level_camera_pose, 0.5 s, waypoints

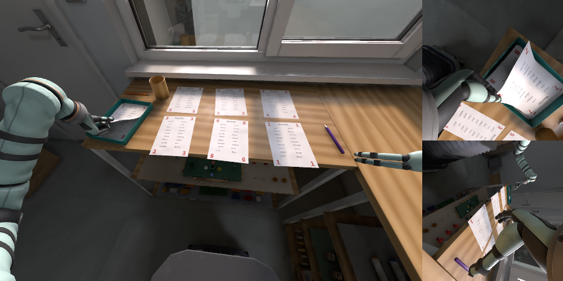R 419 323 170, 6 82 57, -99 0 10, 81, tips 13 -19 99, 17 98 99, 3 98 100. L -378 357 363, 22 51 83, 14 -86 50, 0, tips 12 -34 106, 14 -42 105, 5 -37 58. Base. Head 6 36. Camera 452, -3 80 60, 100 3 0
R605581293506582557401500510081t500500500i500500500m500500500 L406589341522551583514414550000t500500500i500500500m500500500 B500500500 E500500

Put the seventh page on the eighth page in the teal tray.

R605581292t500501501m500499500 L406598339522553582514415551000t501490497i501507497
